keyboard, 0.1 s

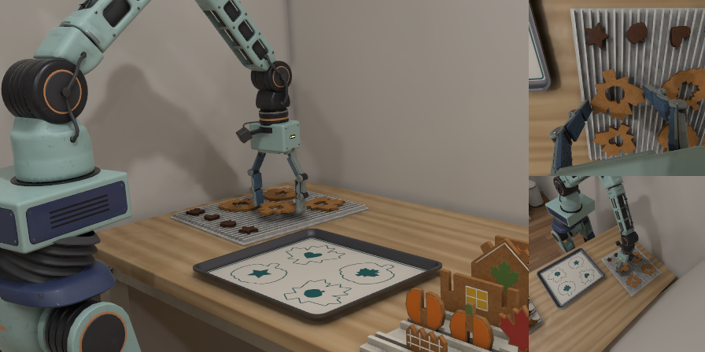R 1 450 1666, 0 100 1, -78 -1 63, 106. Base. Camera 1335, -2 23 97, 100 7 0

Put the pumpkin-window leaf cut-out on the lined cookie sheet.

> d1 r1 s3 e1 x1
